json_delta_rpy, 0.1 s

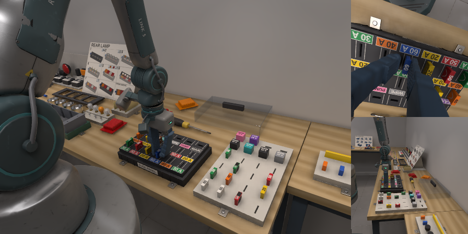R 395 -80 44, 2 5 -100, 37 93 5, 18. Base. Camera -175 -318 504, 84 24 -49, 23 -97 -9

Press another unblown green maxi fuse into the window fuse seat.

{"arm": {"position": {"x": 0.7, "y": -1.8, "z": 12.0}}}
